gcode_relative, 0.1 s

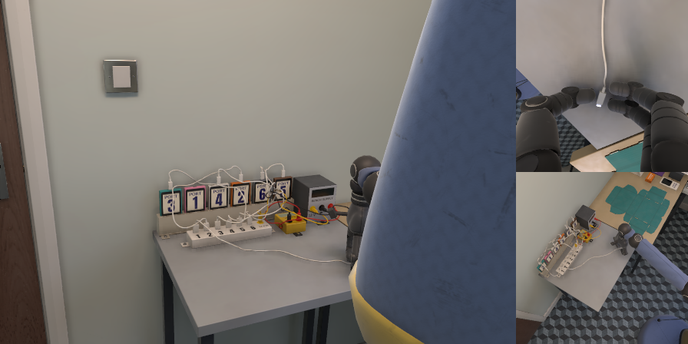R 601 -582 7, 0 1 -100, 56 -83 -1, 19, tips 0 -22 159, 15 20 160, -15 20 160. Base. Camera 47 349 602, 67 -67 -31, -70 -72 4

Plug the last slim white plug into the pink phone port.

G91 G1 X-0.2 Y0.0 Z8.3 A0.0 B0.0 C0.0 S19.4
